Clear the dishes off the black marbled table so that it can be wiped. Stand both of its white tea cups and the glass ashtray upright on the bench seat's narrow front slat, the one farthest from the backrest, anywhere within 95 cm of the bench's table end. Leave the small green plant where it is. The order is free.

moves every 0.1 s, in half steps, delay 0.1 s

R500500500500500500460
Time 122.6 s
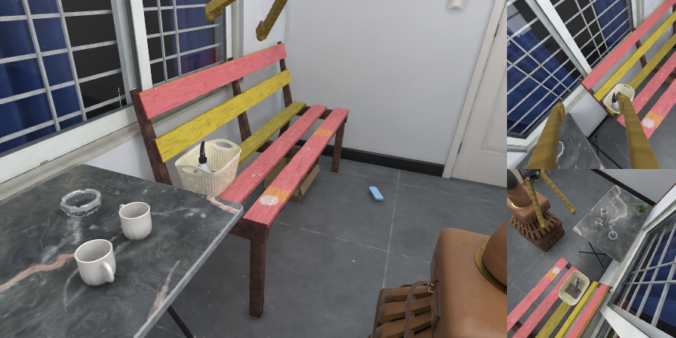C527 R490522501441562552579534550140

R497506493500500500460
R494514484499498497460
R486530470499494494500
R478550450497492491460
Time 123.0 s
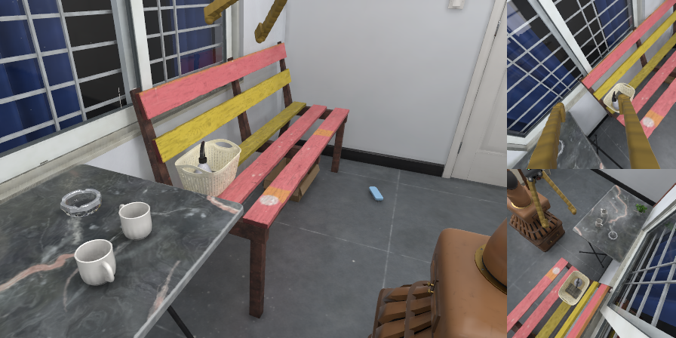C527 R488525497441563550579533552132

R470562435495490490460
R468564427496488488466
R467564422496486488500
R467566419496484488500
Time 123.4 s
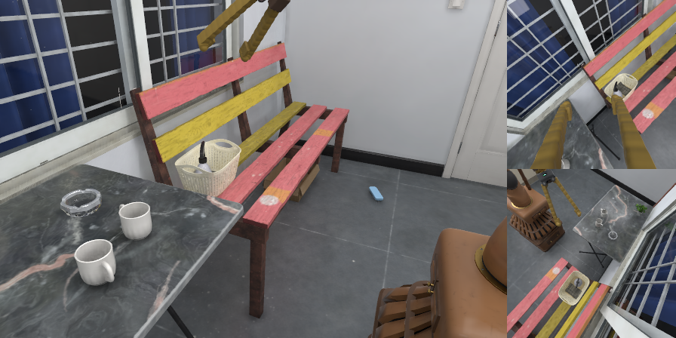C527 R482539482443569545577527557097

R467564419496484488500
R467564419497484486500
R467564419499486487500
R465560418498486489500
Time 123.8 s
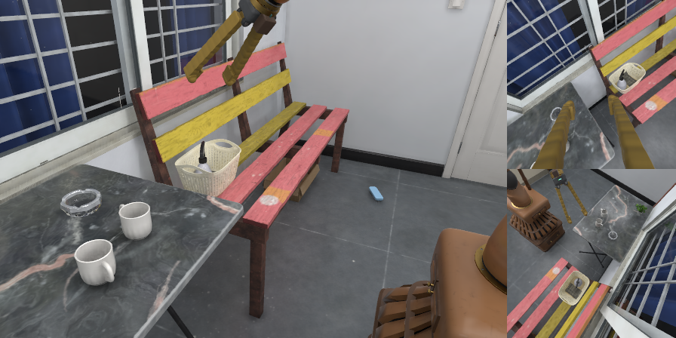C527 R474552464446575539573519565090

R465560418496484488500
R467558419497484486500
R466560416499484487500
R466558416498484489500
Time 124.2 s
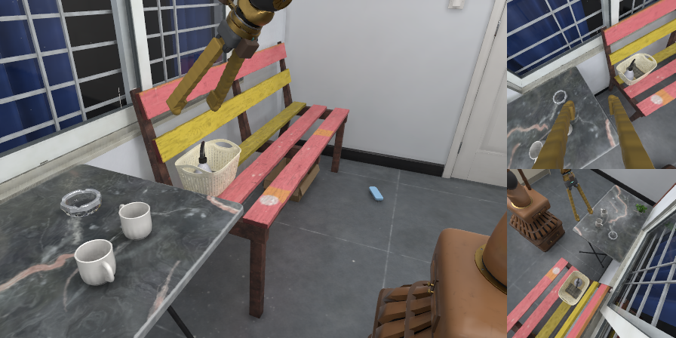C527 R466565446450580533568512572090

R465558418498484489500
R464558419498486489500
R464558419498486489500
R464558419498486489500
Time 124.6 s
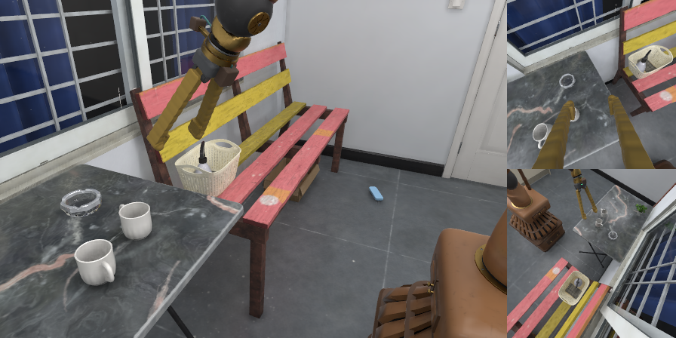C527 R459577428454584528561507579090

R463558421499486490500
R463560424499486490500
R466558435498488492500
R469554449498490492500
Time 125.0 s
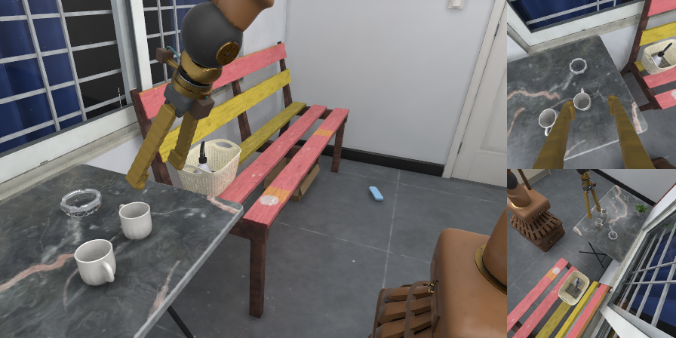C527 R451590412458587525554501584090

R476544468
R484530485499496497500
R492516495
hold
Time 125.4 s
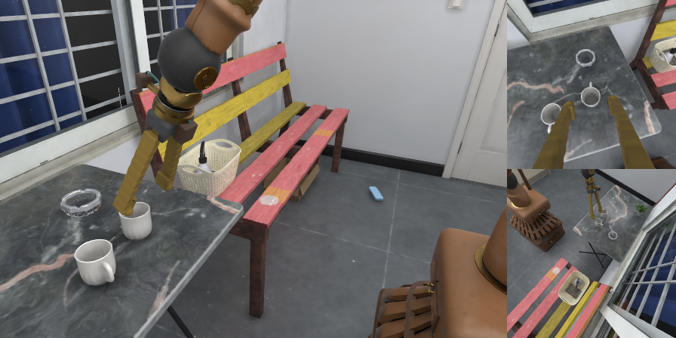C527 R447598407461589524551499586090

hold
R499502502
R495512504
R490524505
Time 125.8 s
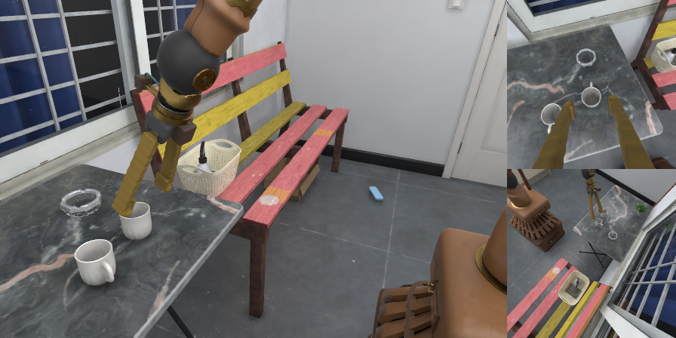C527 R446599407460589524551500586090

R481542511
R473558516
R473560516
R477554514
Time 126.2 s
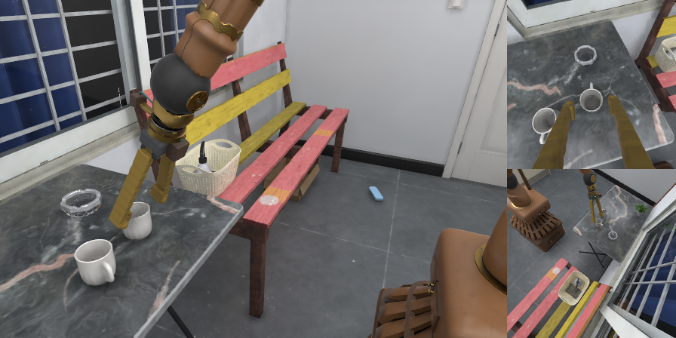C527 R441610410461589524551500586090

R481544511
R485534509
R488522507
R493512503
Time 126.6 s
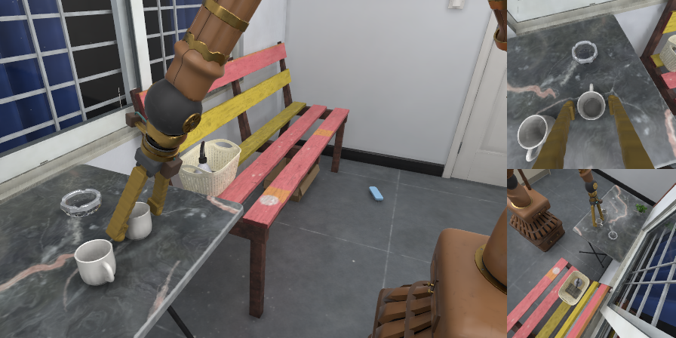C527 R437618412461589524551500586090

R497504501
hold
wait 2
R500500500500500500460
R500500500500500500460
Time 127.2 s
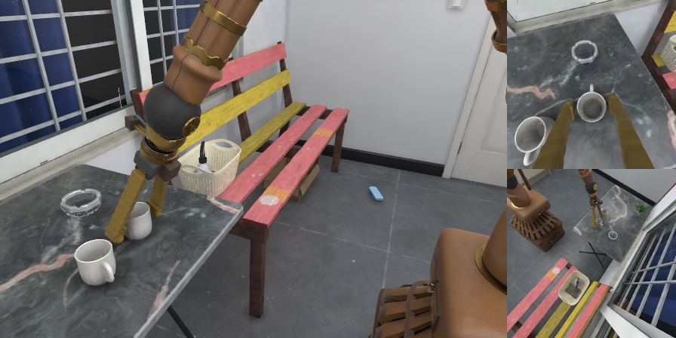C527 R437619413460589524551500586090

R500500500500500500460
hold
R500498500500500500460
R500498500500500500460
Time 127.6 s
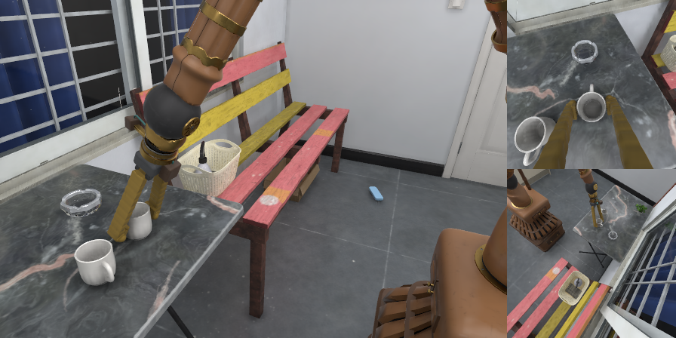C527 R437619412460589524551500586071

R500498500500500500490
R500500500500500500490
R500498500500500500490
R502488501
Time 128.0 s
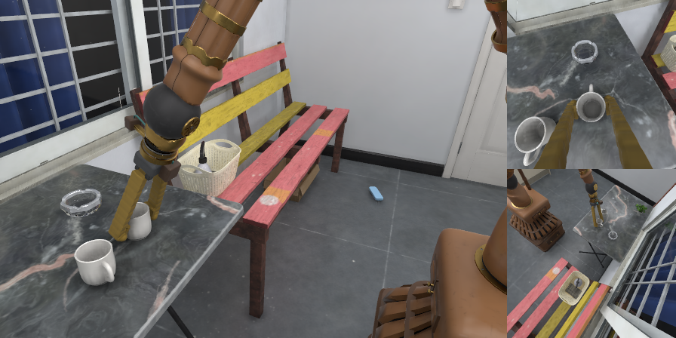C527 R437619413460589524551500586069

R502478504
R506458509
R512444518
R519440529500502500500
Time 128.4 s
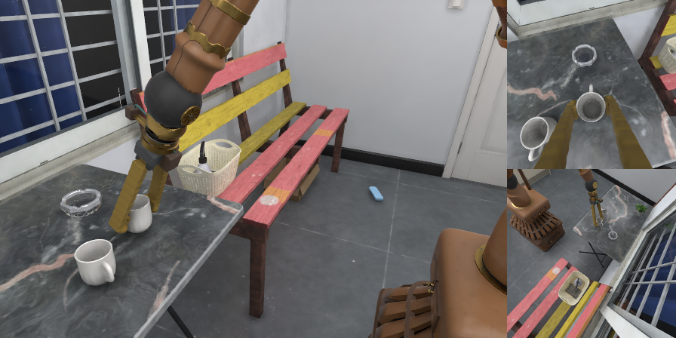C527 R438612414460589524551500586071

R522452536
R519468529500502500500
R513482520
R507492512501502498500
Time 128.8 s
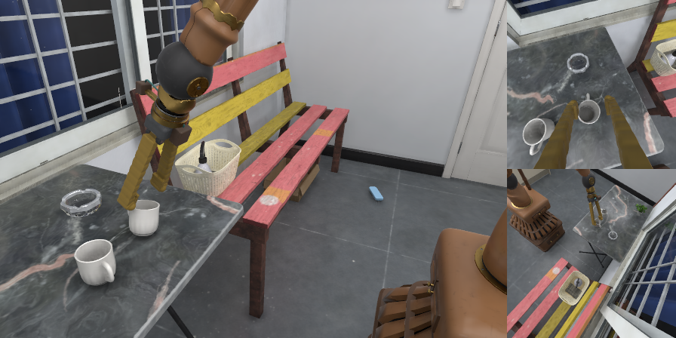C527 R442603421460589524552501585071

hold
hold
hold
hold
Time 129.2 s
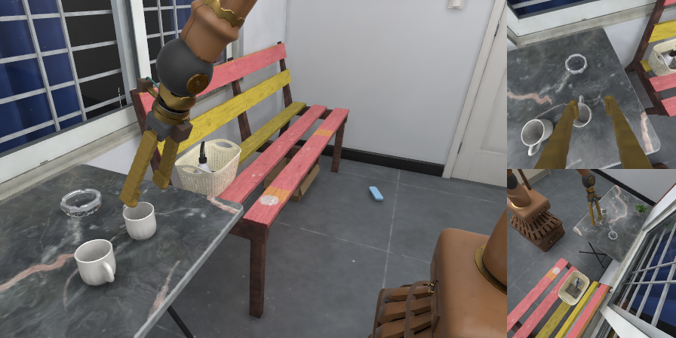C527 R443603421461589524553500585067

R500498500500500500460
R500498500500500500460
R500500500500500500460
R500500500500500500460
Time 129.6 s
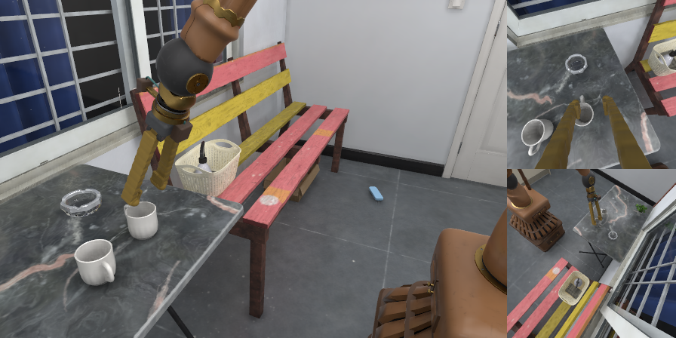C527 R443603421461589524553500585060

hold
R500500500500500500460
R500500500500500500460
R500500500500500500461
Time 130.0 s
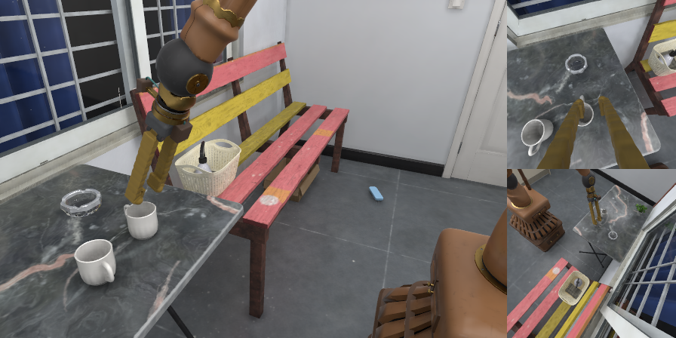C527 R443603421461589524553500585030

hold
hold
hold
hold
